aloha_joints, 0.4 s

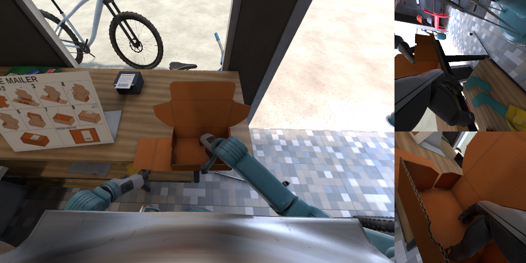R joints 14 14 -45 111 1 -73 24, 390 -32 17, 0 0 -100, 90 43 0, 73, tips 15 3 124, 21 90 126, 4 91 125. L joints -35 32 -8 125 19 -32 -64, 295 263 -19, 58 33 -74, -33 93 16, 56, tips 15 -11 124, 21 -82 125, 5 -82 125. Torso joints 350. Base. Head 1 57. Camera 122 1 592, 54 1 -84, 2 -100 0
[-0.602, 0.565, -0.134, 2.176, 0.337, -0.557, -1.117, 0.58, 0.015, -0.011, 0.124, 0.021, -0.082, 0.125, 0.005, -0.082, 0.125, 0.238, 0.240, -0.782, 1.942, 0.023, -1.269, 0.420, 0.76, 0.015, 0.003, 0.124, 0.021, 0.090, 0.126, 0.004, 0.091, 0.125, 0.350, 0.000, 0.000, 0.000, 0.025, 1.001]

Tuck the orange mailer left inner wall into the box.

[-0.651, 0.704, -0.051, 2.343, 0.501, -0.588, -1.086, 0.58, 0.015, -0.011, 0.124, 0.021, -0.081, 0.125, 0.005, -0.082, 0.125, 0.248, 0.233, -0.783, 1.906, 0.047, -1.274, 0.411, 0.79, 0.015, 0.003, 0.124, 0.022, 0.090, 0.126, 0.005, 0.098, 0.127, 0.351, 0.000, 0.000, 0.000, 0.025, 1.001]
